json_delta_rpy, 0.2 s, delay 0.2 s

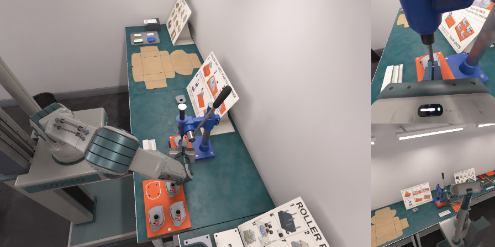R 514 -16 98, 19 88 -44, 98 -22 -1, 2. Camera 398 -526 888, 16 62 -77, 98 -22 2

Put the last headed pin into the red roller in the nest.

{"arm": {"grip": 0.00}}
